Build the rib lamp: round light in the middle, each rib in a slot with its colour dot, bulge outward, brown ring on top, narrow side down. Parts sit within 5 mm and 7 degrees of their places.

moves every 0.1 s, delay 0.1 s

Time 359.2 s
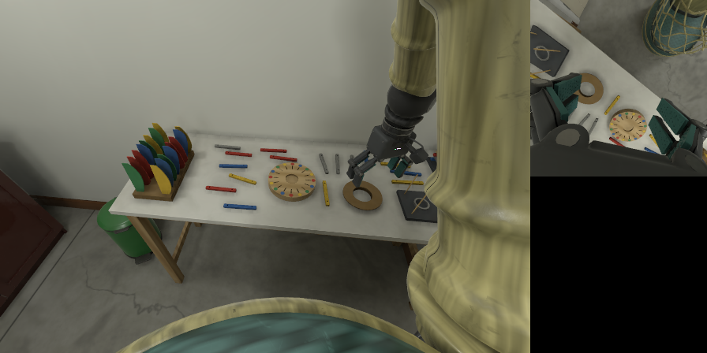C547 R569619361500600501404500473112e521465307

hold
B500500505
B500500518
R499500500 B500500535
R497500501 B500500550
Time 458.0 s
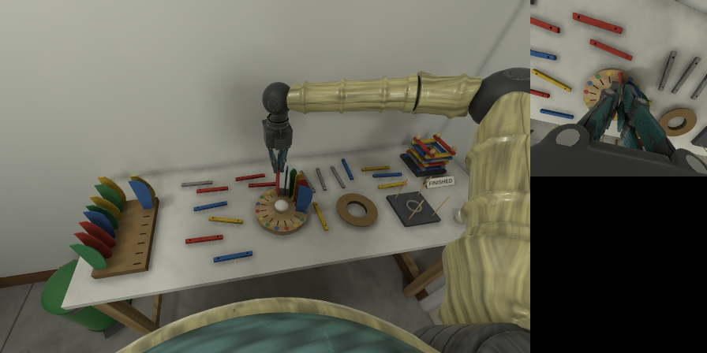C547 R506642396502600491598500518015e617563360

R499499499
hold
hold
hold
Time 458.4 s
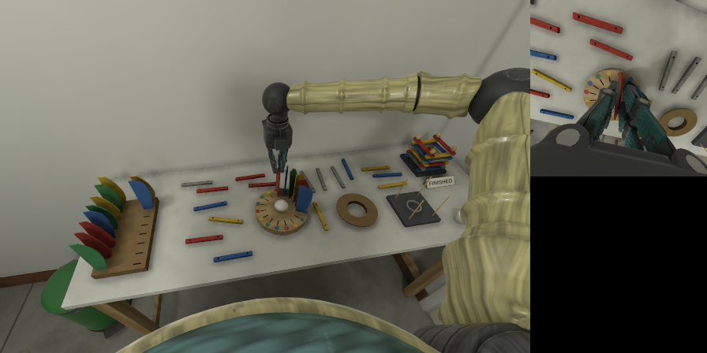C547 R506642396502600492598500518012e617563360

hold
hold
hold
R500496500
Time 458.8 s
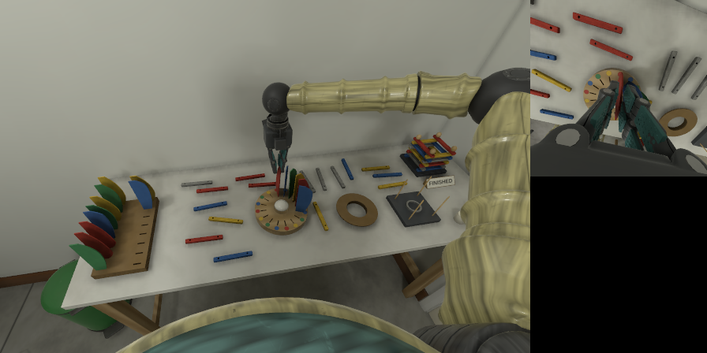C547 R506642396502600492598500518012e617563360

R500490500
R499482500e503496498
R497475499500501500500
R492475498500503500500
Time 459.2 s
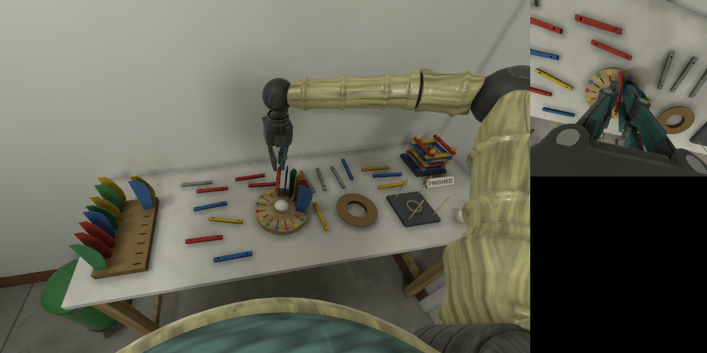C547 R506637396501600492598500518012e617561359

R487478498500505500500
R481486497500508499500
R475493496500510499500e481496510
R467498495500513500500e475498513
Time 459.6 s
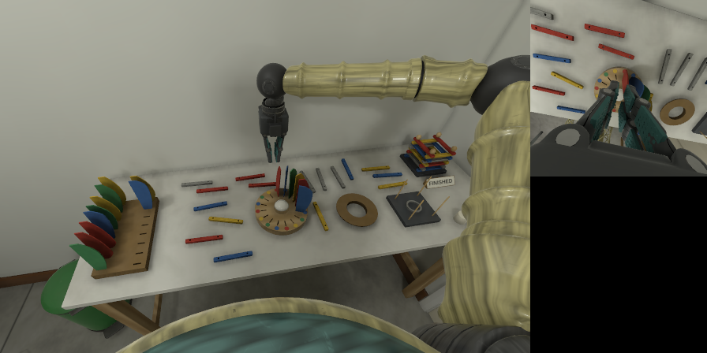C547 R501629395501600492599500510012e614557360

R461500495501516500500e471495514
R455499493501518499500e464495516
R449499491500520499500e458495517
R441500491500523500500e451494517
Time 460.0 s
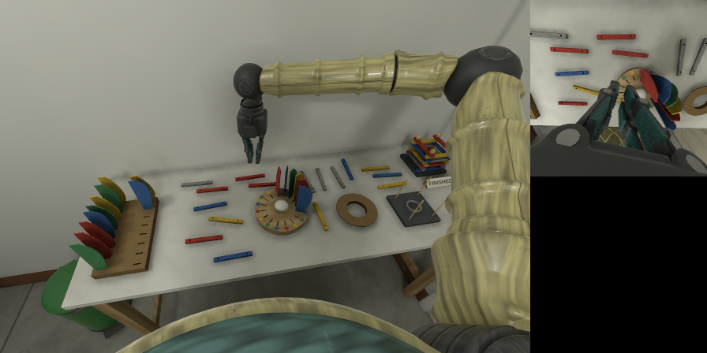C547 R485628392500600492599499487012e600555367

R436501490500526500500e445493516
R432500489500528499500e439495515
R428499489501529500500e436494512
R428500488501529500500e436493508
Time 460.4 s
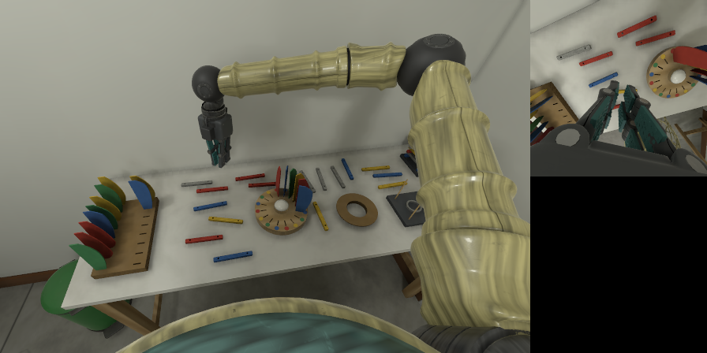C547 R457628387498600491587497451012e576553374

R430500488500529500500e435496505
R434500490500527500500e440495501
R439500491500525501500e445498499
R446500492500522501500e452499497
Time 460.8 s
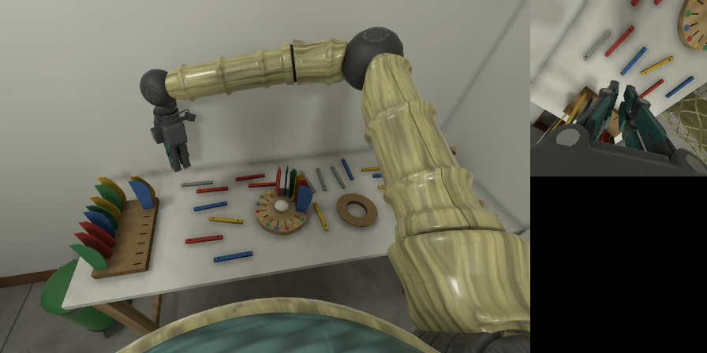C547 R424629382496600491555495417012e542550375

R453501493500519501500e457498495
R460504494501517501500e463501495
R466507495501514500500e469504495
R473509496500511500500
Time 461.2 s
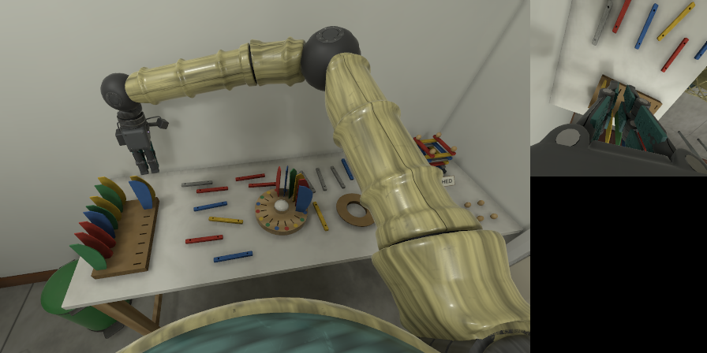C547 R404630378494600493529495405012e524551373

R480511497500509501500
R487508498500506501500
R492505498500503501500
hold
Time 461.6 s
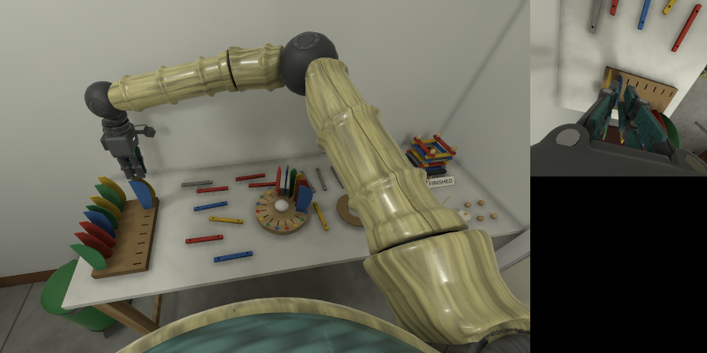C547 R396633377493599493518494402012e518552372

R499501500
hold
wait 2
R501500499501501500500
R501501497
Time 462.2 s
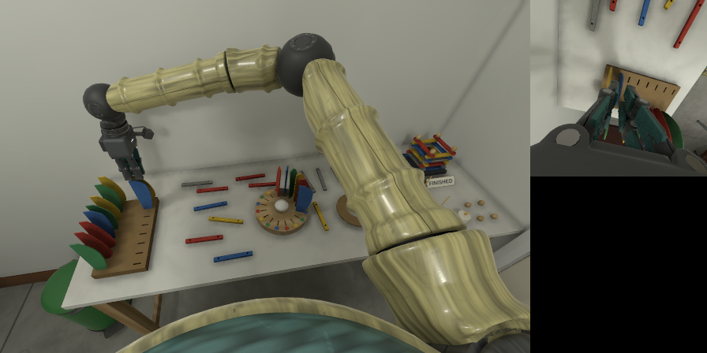C547 R395634377492599493518494402012e518552372

R501505496
R500511497e501509502
R500515498
R500516499
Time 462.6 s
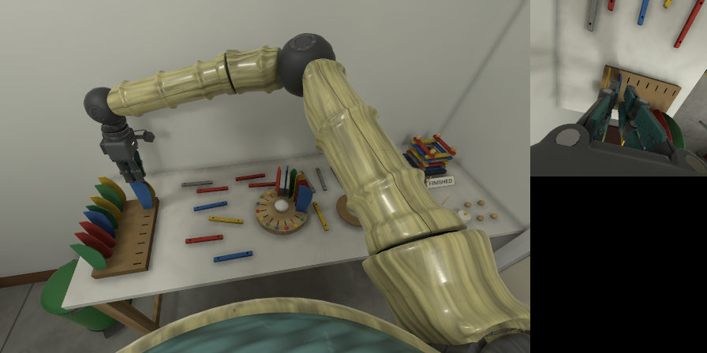C547 R396637376492599494517495402012e518553372

R500512499
R500507499
R500503500
hold
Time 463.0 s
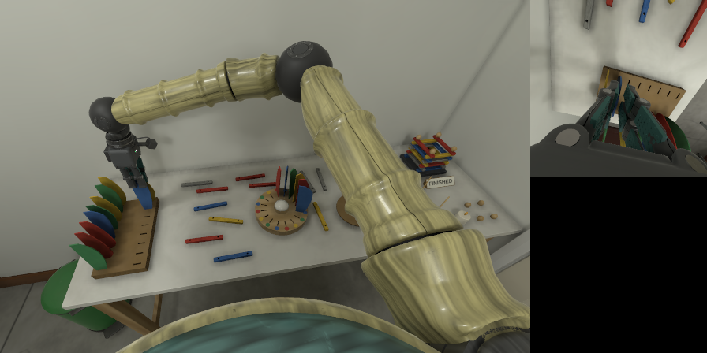C547 R396642375492599494517495402012e517556372

hold
R500500499
hold
hold
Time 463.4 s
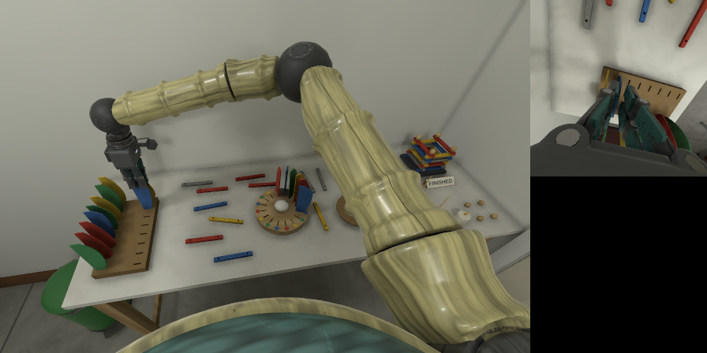C547 R396642375492599494517495402012e517556372

R500500500500500500488
hold
hold
hold
hold
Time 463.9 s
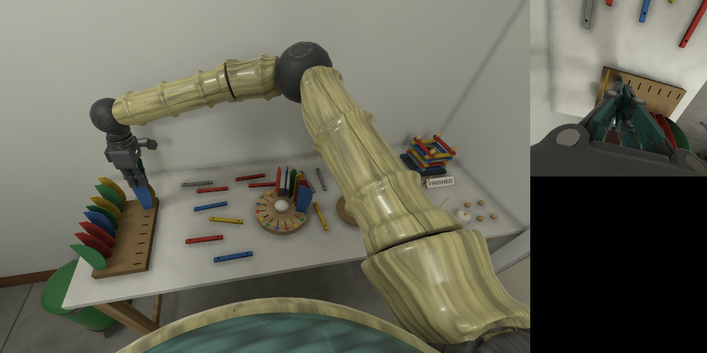C547 R396642375492599494517495402003e517556372

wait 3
R500495500
R500490500
R501482501e502491499
R502474501500501500500e505488499
R505462501500503500500e509480498
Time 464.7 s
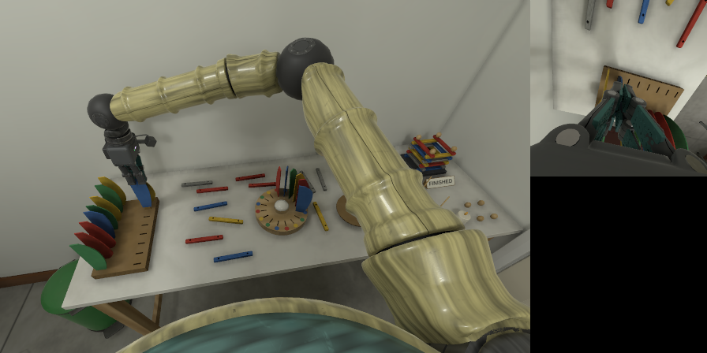C547 R396637376492599494517495402003e519552372

R510454500500506500500e514473497
R517449498500509500500e520470497
R522447497500512500500e526468496
R529452496500515500500e531467495
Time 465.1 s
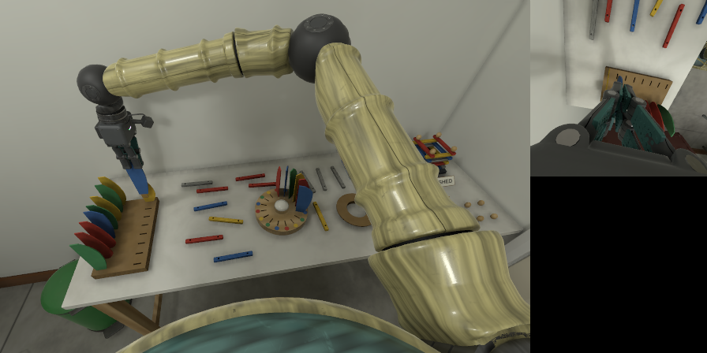C547 R400619375491599495508496400003e525543371

R535460495500518499500e536469494
R541469493500521499500e541472494
R547479492500524500500e546474493
R554489490500527500500e552476491
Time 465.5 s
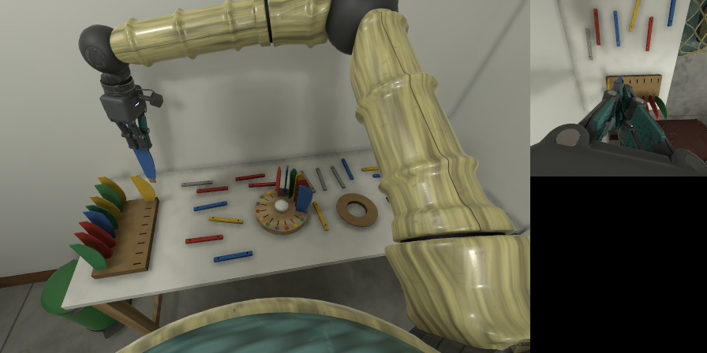C547 R418600373490600499477497403003e546526368

R560495488500530499500e555478488
R564498487500533499500e557479485
R566500486500534499500e558480482
R567500485500534499500e558482479
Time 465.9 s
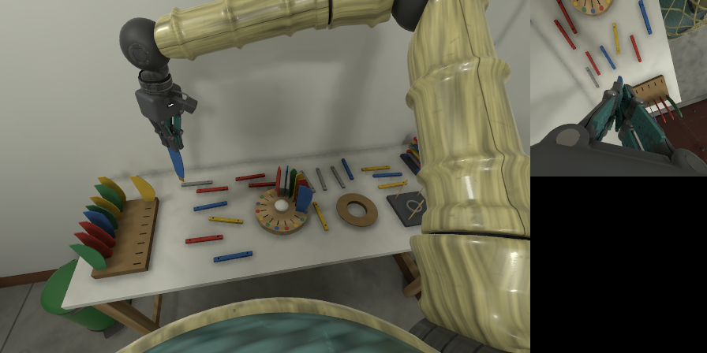C547 R444598368491599504436497423003e571516362

R567500486500534499500e557485477
R565500486500534498500e554487475
R562500487499532498500e551490474
R556500488499529499500e547494475
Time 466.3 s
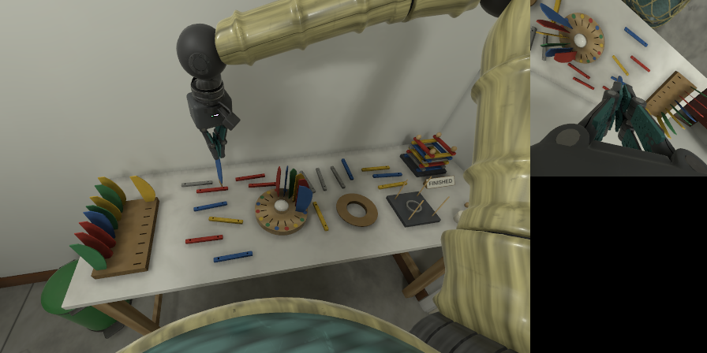C547 R472598362494600508407498464003e595511351

R551501489500526499500e542497477
R545503490500523498500e535500480
R538507492499520498500e530503483
R531515494499516499500e523506488
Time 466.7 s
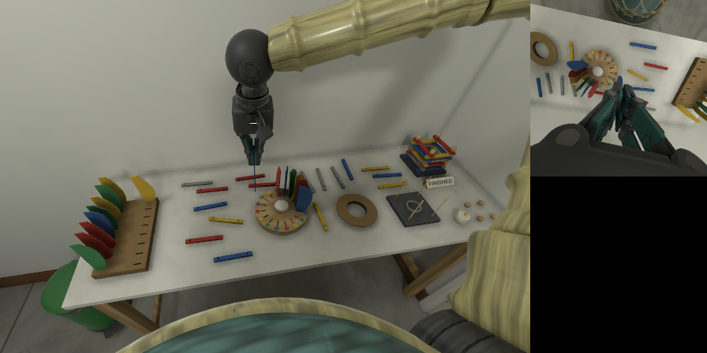C547 R492599359498600509400498497003e609511344

R526523495500513499500e518509494
R519533496500510499500e509513502
R513541496500508499500e504515507
R507545498e498516512
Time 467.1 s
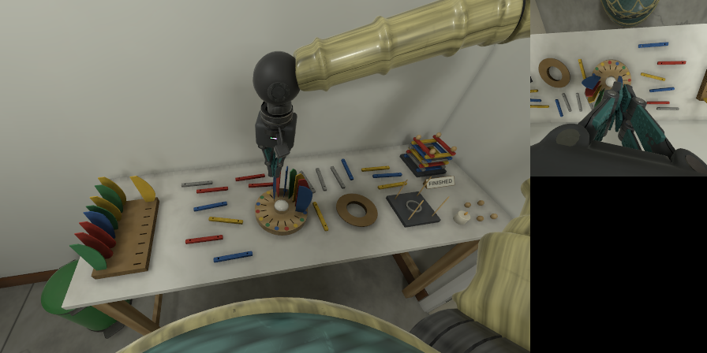C547 R503608357501600509402499517003e617515341

R503545499500501500500e494516515
R501539499e492514514
R500530499e493512511
R499520499e496509508
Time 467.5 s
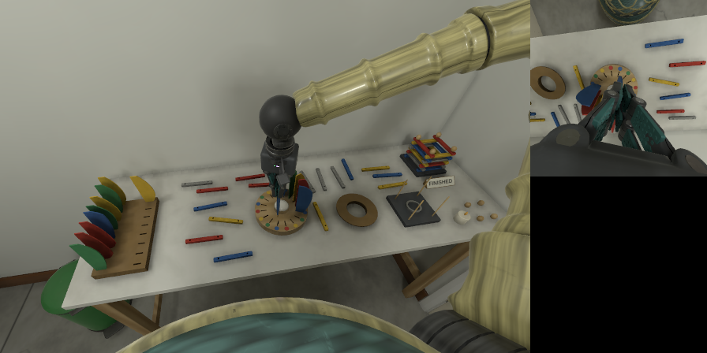C547 R506627356502600508402500521003e615522347

R500511500
R500505500
hold
hold
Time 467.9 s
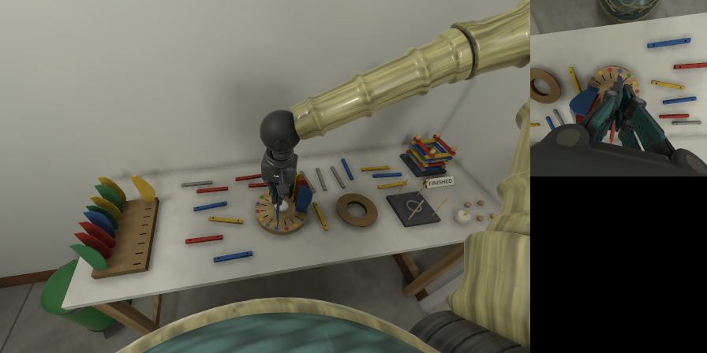C547 R506633356501600508402500521003e614524349

hold
hold
R499500499
hold
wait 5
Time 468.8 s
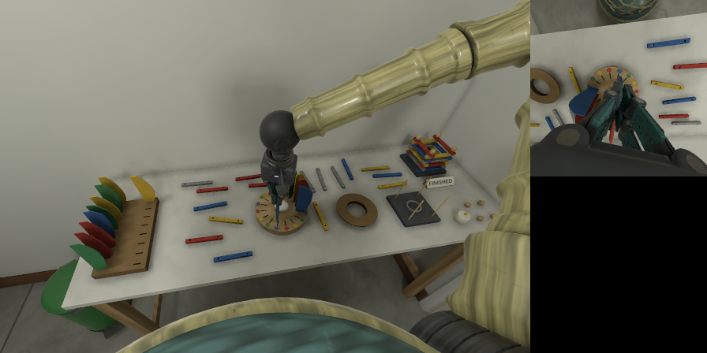C547 R506634356501600508402500521003e613524349

R501501500
R501503500
R501505500
R500505500
R500505500
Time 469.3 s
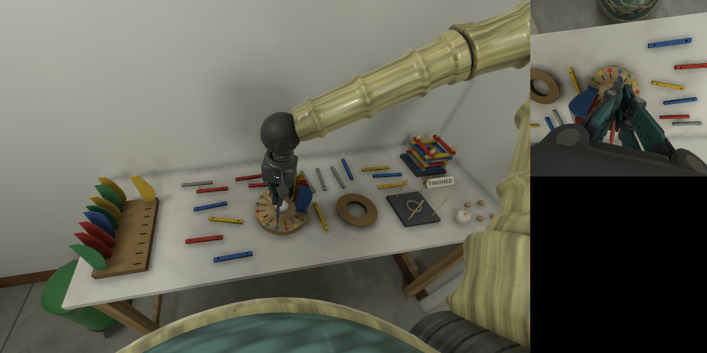C547 R506635356501600508402500521003e614525349

R500505500
R499505500
R499504500
R500505499
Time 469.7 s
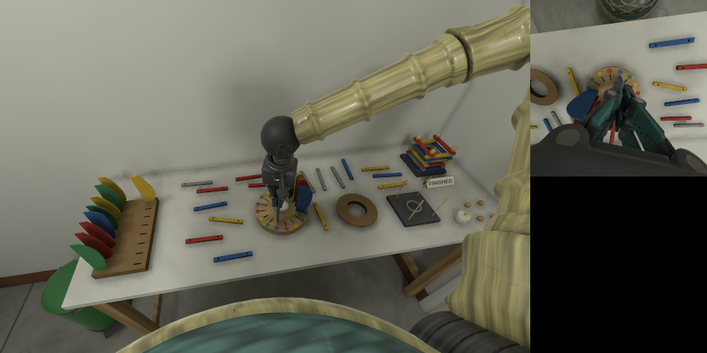C547 R506637356501600508402500521003e613525350

R500506499
R500507500
R499507500
R499507500e499506503
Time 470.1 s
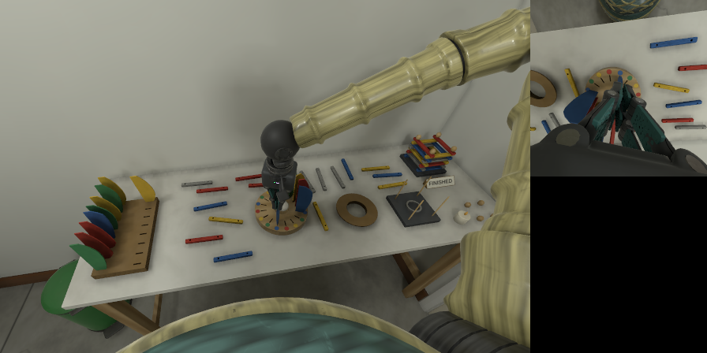C547 R506640356501600508402500521003e612526351

R500506500
R500504500
R500502499
hold
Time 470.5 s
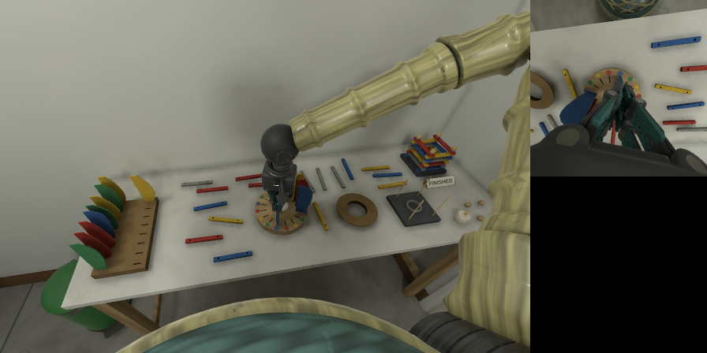C547 R506642356501600508402499521003e611528352

hold
hold
hold
R499501500500500500510
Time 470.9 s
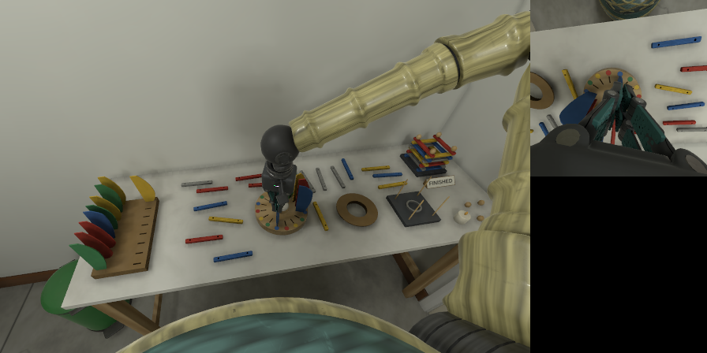C547 R506642356501600509402499521003e612528352

R499501500500500500506
hold
hold
hold
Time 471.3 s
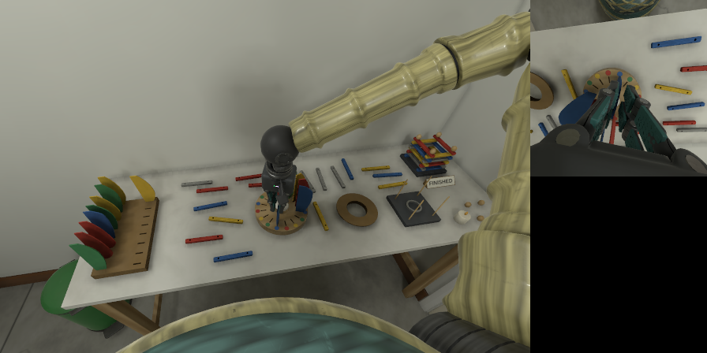C547 R506643356501600509402499521012e611528352

hold
hold
hold
hold
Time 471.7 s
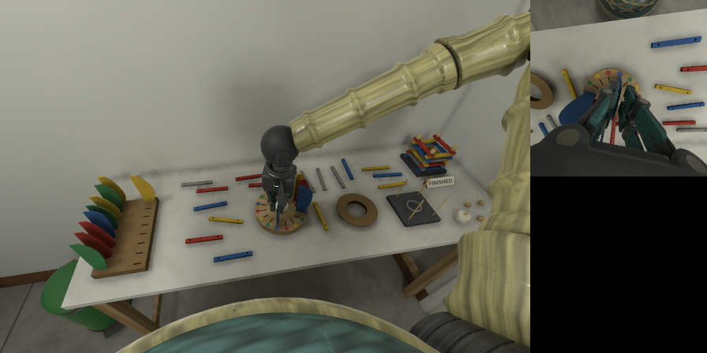C547 R506643356501600509402499521012e611528352

R500499500
R500495500
R500490499
R499483499
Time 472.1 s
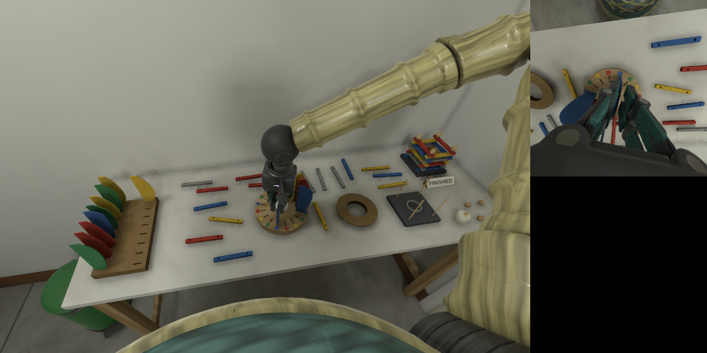C547 R506642356501600509402499521012e612528352

R497476500500499500500e504490493
R492474502500497500500e500490495
R488478503500494499500e494490499
R481487505500491499500
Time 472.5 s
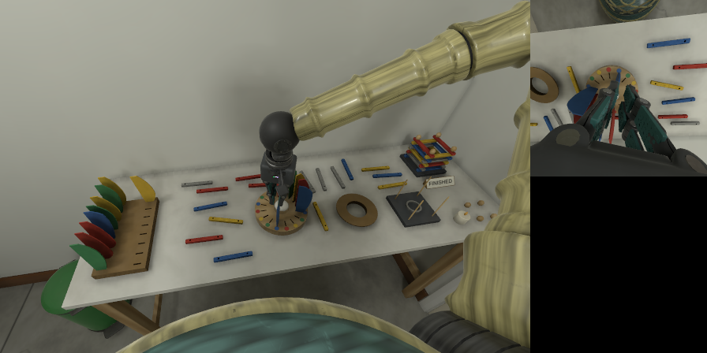C547 R504633356501600509402499519012e613524349

R474493506500488500500
R468498508500484500500
R462500509500481500500e465500517
R455500511500477499500e459503520
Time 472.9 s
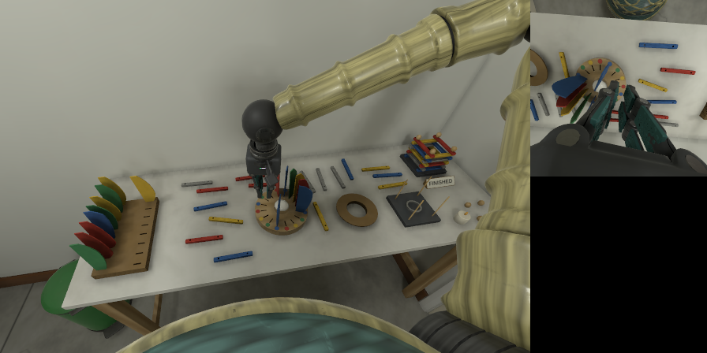C547 R494629359500600509400500501012e603520353

R448500513500474499500e455505521
R442500514500471500500e450506520
R436500515500468500500e446509520
R431500517500465500500e443513519
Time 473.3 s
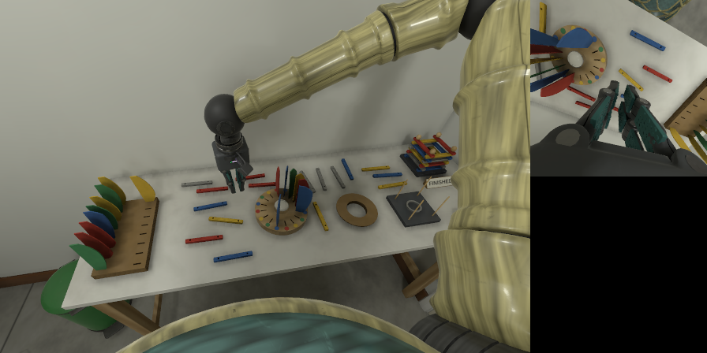C547 R468629365498600508410501457012e577523364

R429501518501464500500e442517517
R428501518501464500500e442519514
R429500517501464500500e443521512
R434500516501466500500e447522509
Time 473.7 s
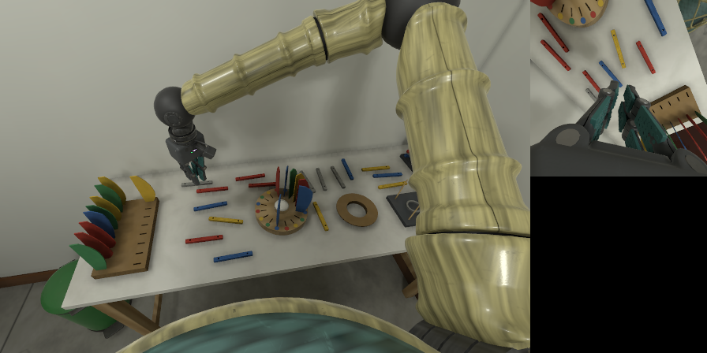C547 R441629371495600506439502421012e557529369

R440500515501469501500e451520505
R447501513501473501500e457520503
R452501512501476501500e461519501
R459504510501479501500e466518500
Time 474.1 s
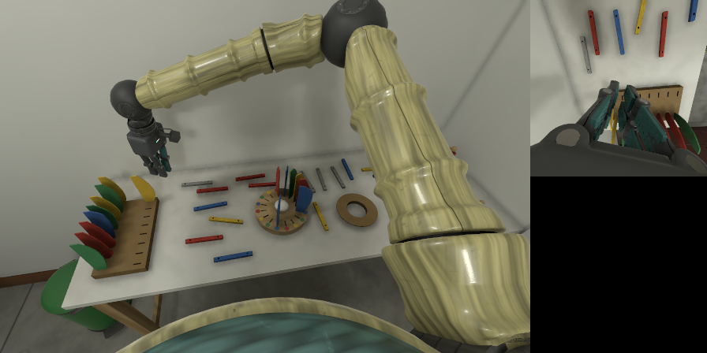C547 R414629377493600504482502402012e535538372

R466506509501483501500e471516499
R474508507501486501500e476514499
R480509506501489500500e481514499
R486507505501493500500
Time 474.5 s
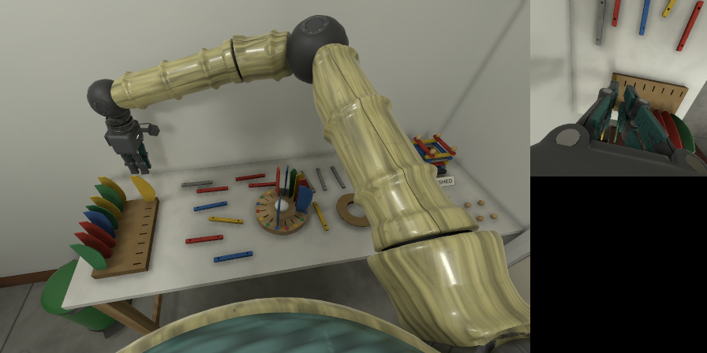C547 R399631380491600502509503400012e521545371

R492505502501496501500
R497502501
hold
R500500500500500500500
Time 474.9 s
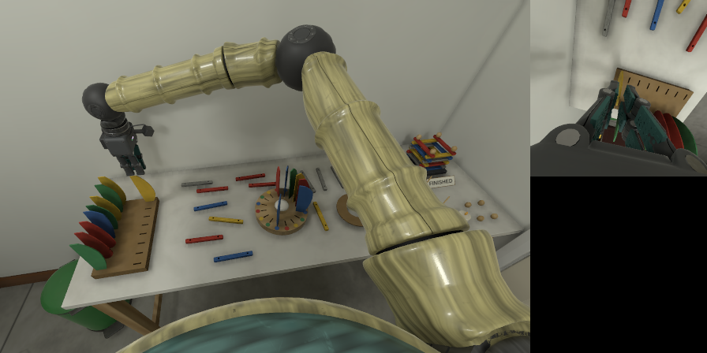C547 R394634381491600502517504402012e517548371

R500500500
hold
hold
hold
R500500498
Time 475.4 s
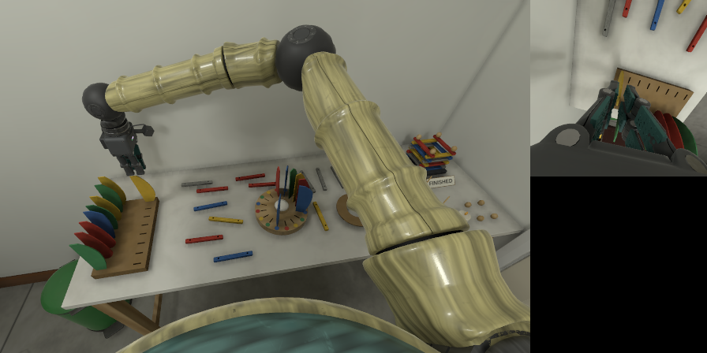C547 R394634381491600502517504402012e517548371

R500502497501500500500
R501506497
R501511498
R500515500
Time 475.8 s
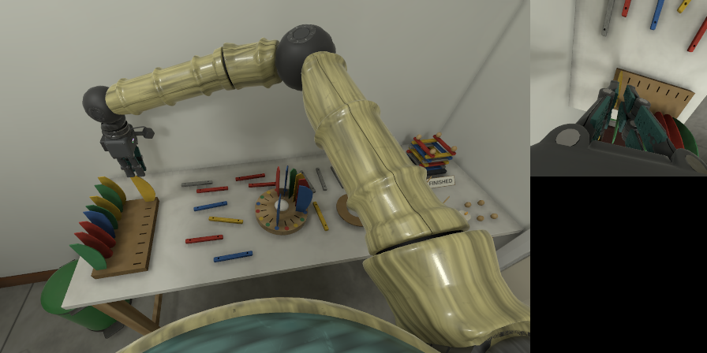C547 R395635381491600503517505402012e517548371

R500516500e499510502
R500512500
R500508500
hold
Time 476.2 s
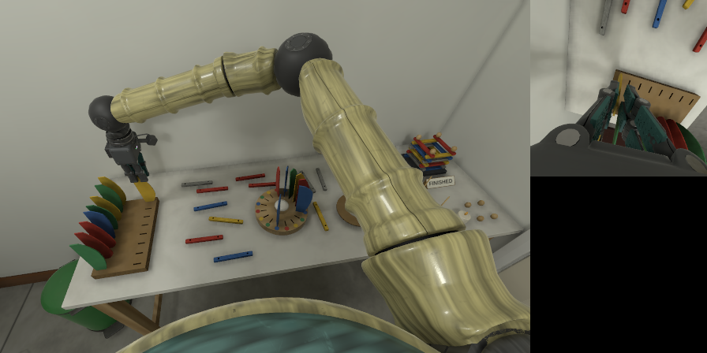C547 R395641381491600503517504402012e516552371

hold
hold
R500500500500500500488
hold
hold
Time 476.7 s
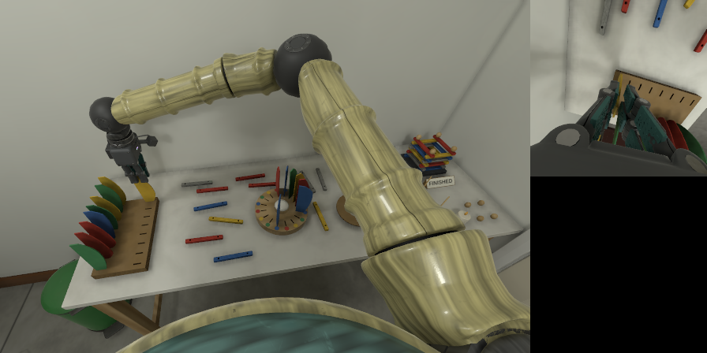C547 R395642381491600503517504402003e516552371

hold
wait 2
R500496499
R500490499
R501481499
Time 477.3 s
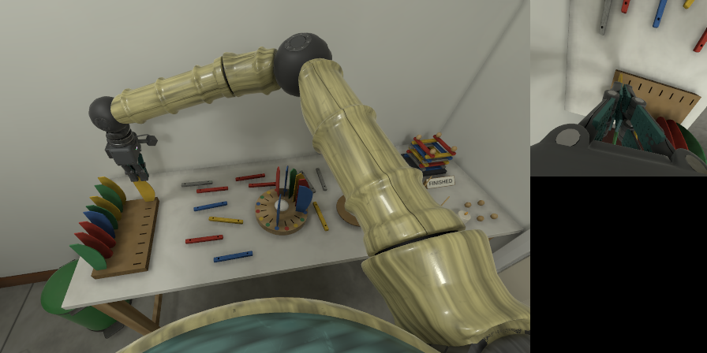C547 R395641381491600503517504402002e516552371

R502473498e506488499
R506463497500501500500e511481498
R511455496500503500500e516475497
R518448495500505500500e522470496
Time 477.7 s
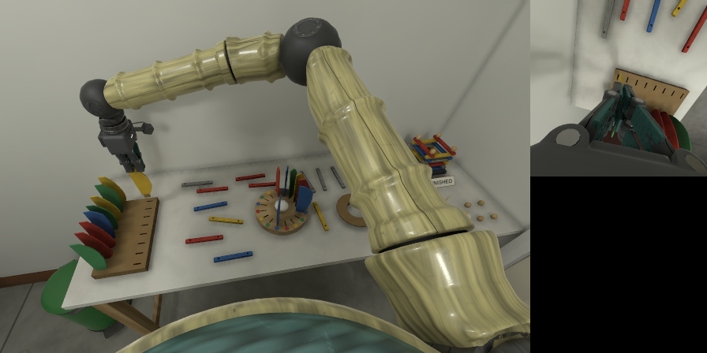C547 R398625379490599504515505401002e521542370

R524447493499507500500e526469496
R530452493499508500500e532471496
R536461493499509499500
R542471492499511500500
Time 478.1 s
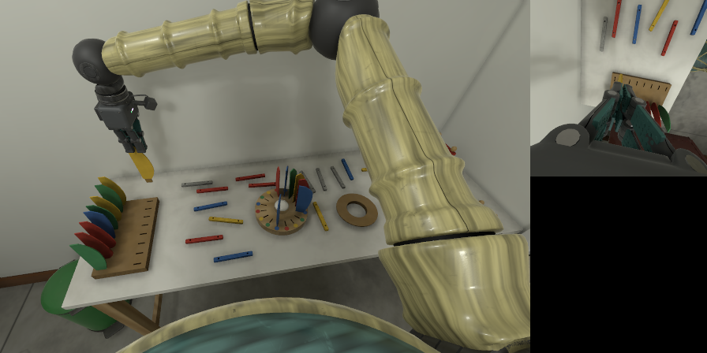C547 R408606377491599504505505400002e531532369

R547479491499513500500e546480495
R555488489498515499500e552486495
R560495490498516499500e556489494
R565499489499517500500e561490491
